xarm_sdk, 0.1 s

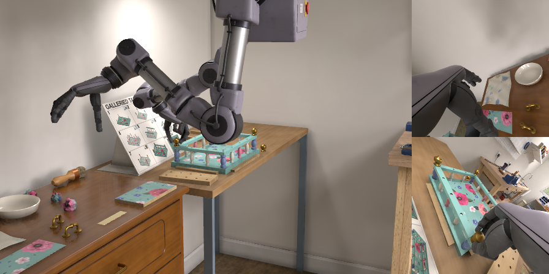R 443 -403 110, 0 0 -100, -92 -39 0, 22, tips 15 27 124, 22 64 126, 5 63 125, -12 43 55, -28 40 51. L 465 288 315, 12 34 -93, -88 -40 -26, 96, tips 15 12 123, 26 -105 124, 5 -106 125, -16 -106 122, -40 -102 103. Base. Camera -279 1528 604, 29 -93 -23, -96 -29 -1
right.set_servo_cartesian([443.1, -403.4, 109.5, -180.0, -0.3, -67.3])
right.set_gripper_position(191)
right.move_thumb(15.0, 27.1, 123.7)
right.move_index(22.0, 64.0, 125.9)
right.move_middle(5.0, 63.3, 125.4)
right.move_ring(-11.8, 43.0, 55.5)
right.move_little(-27.8, 40.3, 51.1)
left.set_servo_cartesian([465.3, 287.9, 315.5, -164.6, 14.3, -61.5])
left.set_gripper_position(850)
left.move_thumb(15.0, 12.0, 123.1)
left.move_index(25.9, -105.4, 124.4)
left.move_middle(5.0, -106.2, 125.3)
left.move_ring(-16.1, -106.3, 121.7)
left.move_little(-39.7, -102.0, 103.2)
base.move(0.0, 0.0, 0.0)

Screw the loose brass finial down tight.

right.set_servo_cartesian([443.9, -403.0, 109.5, -179.9, 0.0, -62.0])
right.set_gripper_position(209)
right.move_thumb(14.9, 25.0, 123.7)
right.move_index(22.0, 65.4, 125.8)
right.move_middle(5.0, 64.3, 125.3)
right.move_ring(-11.6, 42.6, 55.9)
right.move_little(-27.6, 40.4, 51.1)
left.set_servo_cartesian([465.5, 287.9, 315.6, -164.6, 14.3, -61.5])
base.move(-0.1, 0.0, 0.0)
